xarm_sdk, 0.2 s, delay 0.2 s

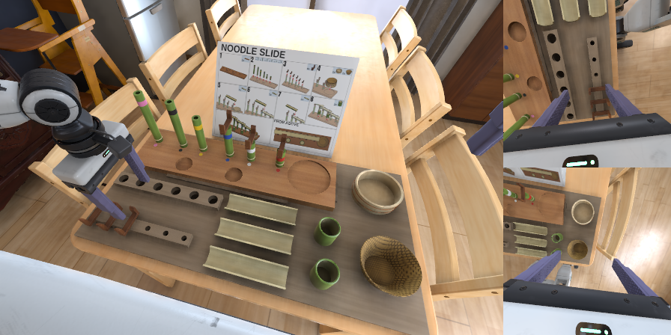R 409 -285 1074, 0 0 -100, 0 -100 0, 128. L 335 350 836, 0 0 -100, -100 1 0, 90. Base. Head 14 52. Camera 143 18 1279, 60 15 -79, 24 -97 0
right.set_servo_cartesian([408.9, -284.8, 1073.6, -179.9, 0.0, 0.0])
right.set_gripper_position(850)
left.set_servo_cartesian([335.0, 349.9, 836.4, -179.8, -0.1, -90.7])
left.set_gripper_position(598)
base.move(0.0, 0.0, 0.0)
head.move(14.1, 52.0)

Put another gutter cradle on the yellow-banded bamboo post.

right.set_servo_cartesian([408.7, -284.7, 1073.5, -180.0, 0.0, 0.0])
left.set_servo_cartesian([302.0, 377.3, 772.6, -180.0, 0.1, -90.7])
base.move(-0.2, 0.0, 0.0)
head.move(14.2, 51.8)
